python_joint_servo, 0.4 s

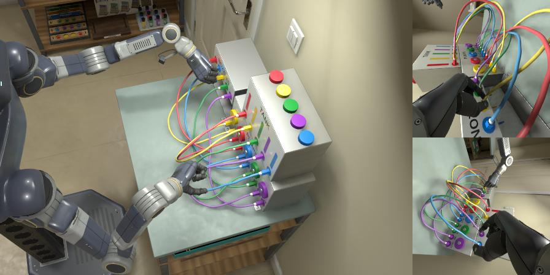R joints 37 45 -21 114 52 -97 -71, 522 -236 1130, 72 -20 -67, 27 96 0, 18, tips 15 24 124, 15 70 125, 6 44 74, -10 40 66, -21 39 60. L joints 32 62 -42 55 77 -65 -107, 713 213 1014, 72 -1 -70, 1 100 0, 0, tips 17 -38 124, 19 -56 125, 7 -45 64, -10 -42 57, -22 -41 52. Torso joints 608. Base. Camera 331 -653 2194, 20 46 -87, 95 -30 6
right.servo_j([0.650, 0.790, -0.362, 1.993, 0.906, -1.693, -1.234])
right.gripper.move(0.018)
right.move_thumb(0.015, 0.024, 0.124)
right.move_index(0.015, 0.070, 0.125)
right.move_middle(0.006, 0.044, 0.074)
right.move_ring(-0.010, 0.040, 0.066)
right.move_little(-0.021, 0.039, 0.060)
left.servo_j([0.552, 1.077, -0.732, 0.968, 1.348, -1.131, -1.871])
left.gripper.move(0.000)
left.move_thumb(0.017, -0.038, 0.124)
left.move_index(0.019, -0.056, 0.125)
left.move_middle(0.007, -0.045, 0.064)
left.move_ring(-0.010, -0.042, 0.057)
left.move_little(-0.022, -0.041, 0.052)
torso.move(0.608)
base.move(0.000, 0.000, 0.000)

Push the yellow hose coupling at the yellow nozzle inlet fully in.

right.servo_j([0.652, 0.789, -0.360, 2.000, 0.909, -1.697, -1.231])
left.servo_j([0.564, 1.065, -0.734, 0.999, 1.340, -1.132, -1.859])
left.gripper.move(0.011)
left.move_thumb(0.015, -0.028, 0.124)
left.move_index(0.015, -0.065, 0.125)
left.move_middle(0.007, -0.043, 0.073)
left.move_ring(-0.010, -0.041, 0.064)
left.move_little(-0.021, -0.039, 0.059)
